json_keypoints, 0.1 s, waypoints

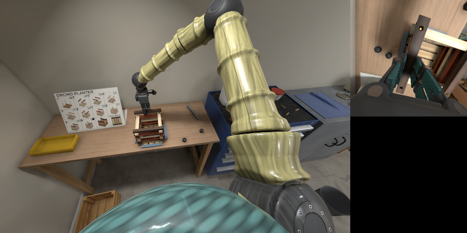R 785 -152 181, 0 0 -100, -95 31 0, 21. Base. Head -27 46. Camera 122 -37 782, 62 -32 -72, -45 -89 0
{"arm": {"points": [784.8, -152.2, 301.3, 804.6, -158.9, 181.4, 765.4, -146.0, 181.3]}, "base": [0.0, 0.0, 0.000], "head": [-0.472, 0.803]}

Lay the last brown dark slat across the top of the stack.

{"arm": {"points": [785.7, -152.9, 296.0, 794.8, -156.0, 176.0, 775.5, -149.6, 176.0]}, "base": [0.2, 0.0, 0.000]}
